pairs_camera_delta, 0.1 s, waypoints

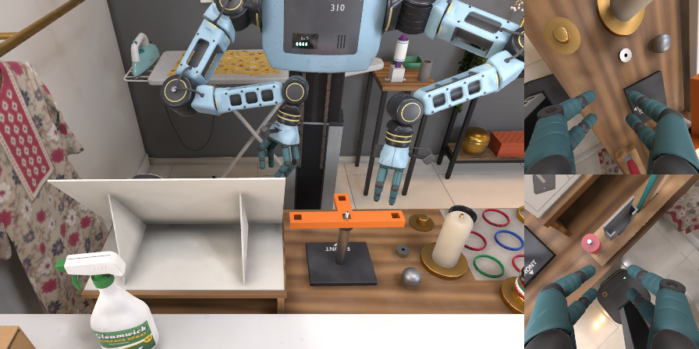R 36 -18 1058, -22 89 39, -70 -43 58, 42, tips 19 -29 131, 19 29 131, -19 29 131, -19 -29 131. L 318 48 986, -7 92 39, -39 33 -86, 41, tips 19 29 131, 19 -29 131, -19 -29 131, -19 29 131. Base. Camera 780, -2 -79 -61

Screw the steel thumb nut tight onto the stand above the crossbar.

R: position x=-1 y=+0 z=+0 grip=-1 thumb thumb_x=+0 thumb_y=+0 thumb_z=+0 index index_x=+0 index_y=+0 index_z=+0 middle middle_x=+0 middle_y=+0 middle_z=+0 ring ring_x=+0 ring_y=-1 ring_z=+0 | L: position x=+36 y=+67 z=-8 rotation rx=+9.1 ry=+46.0 rz=+20.8 grip=-1 thumb thumb_x=+0 thumb_y=+0 thumb_z=+0 index index_x=+0 index_y=+0 index_z=+0 middle middle_x=+0 middle_y=+0 middle_z=+0 ring ring_x=+0 ring_y=+0 ring_z=+0
